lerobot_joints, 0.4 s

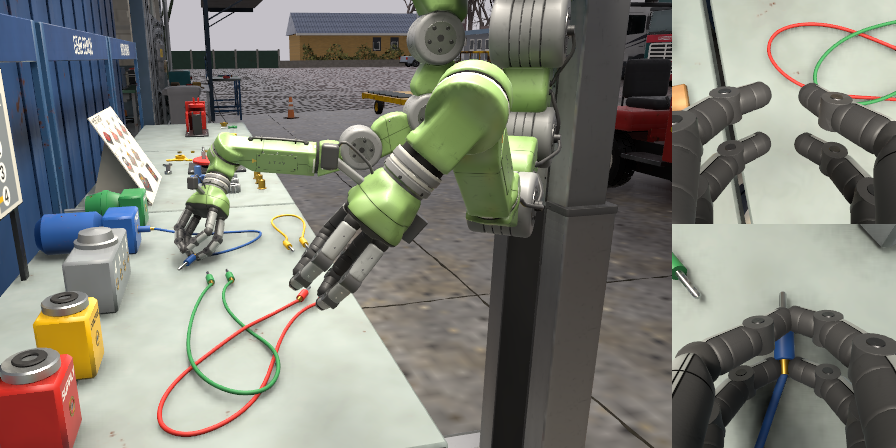R joints 9 4 49 43 67 -94 49, 645 -133 31, 37 57 -74, 84 -55 0, 0, tips 18 0 145, 18 8 147, -18 9 145, -18 -9 145. L joints 52 -2 53 78 88 -134 91, 491 481 184, 62 -16 -77, -25 -97 0, 16, tips 18 16 147, 18 -16 147, -18 -16 146, -18 16 147. Torso joints 738. Base. Camera 597 1068 427, -21 -94 -28, -98 22 -1
{"right_j1.pos": 9.5, "right_j2.pos": 4.3, "right_j3.pos": 48.7, "right_j4.pos": 42.5, "right_j5.pos": 67.3, "right_j6.pos": -93.6, "right_j7.pos": 49.5, "right_grip.pos": 0, "right_thumb_x.pos": 18.4, "right_thumb_y.pos": -0.5, "right_thumb_z.pos": 145.4, "right_index_x.pos": 18.4, "right_index_y.pos": 7.6, "right_index_z.pos": 147.3, "right_middle_x.pos": -18.4, "right_middle_y.pos": 9.2, "right_middle_z.pos": 145.5, "right_ring_x.pos": -18.4, "right_ring_y.pos": -9.3, "right_ring_z.pos": 145.4, "left_j1.pos": 52.0, "left_j2.pos": -1.9, "left_j3.pos": 52.5, "left_j4.pos": 77.7, "left_j5.pos": 87.5, "left_j6.pos": -134.1, "left_j7.pos": 91.3, "left_grip.pos": 13, "left_thumb_x.pos": 18.4, "left_thumb_y.pos": 16.2, "left_thumb_z.pos": 146.8, "left_index_x.pos": 18.4, "left_index_y.pos": -15.9, "left_index_z.pos": 146.8, "left_middle_x.pos": -18.4, "left_middle_y.pos": -16.3, "left_middle_z.pos": 146.4, "left_ring_x.pos": -18.4, "left_ring_y.pos": 15.5, "left_ring_z.pos": 146.7, "t1.pos": 737.7, "forward.pos": 0.0, "left.pos": 0.0, "turn_left.pos": 0.0}

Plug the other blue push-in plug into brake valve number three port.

{"right_j1.pos": 9.7, "right_j2.pos": -0.8, "right_j3.pos": 56.9, "right_j4.pos": 46.0, "right_j5.pos": 69.7, "right_j6.pos": -100.5, "right_j7.pos": 56.6, "right_grip.pos": 0, "right_thumb_x.pos": 18.4, "right_thumb_y.pos": 40.5, "right_thumb_z.pos": 108.4, "right_index_x.pos": 18.4, "right_index_y.pos": -47.9, "right_index_z.pos": 86.5, "right_middle_x.pos": -18.4, "right_middle_y.pos": -43.3, "right_middle_z.pos": 91.9, "right_ring_x.pos": -18.4, "right_ring_y.pos": 42.6, "right_ring_z.pos": 91.8, "left_j1.pos": 52.0, "left_j2.pos": -1.9, "left_j3.pos": 52.5, "left_j4.pos": 77.7, "left_j5.pos": 87.6, "left_j6.pos": -134.1, "left_j7.pos": 91.3, "left_grip.pos": 13, "left_thumb_x.pos": 18.4, "left_thumb_y.pos": 16.3, "left_thumb_z.pos": 146.8, "left_index_x.pos": 18.4, "left_index_y.pos": -16.3, "left_index_z.pos": 146.9, "left_middle_x.pos": -18.4, "left_middle_y.pos": -16.7, "left_middle_z.pos": 146.5, "left_ring_x.pos": -18.4, "left_ring_y.pos": 15.8, "left_ring_z.pos": 147.3, "t1.pos": 737.7, "forward.pos": 0.0, "left.pos": 0.0, "turn_left.pos": 0.0}
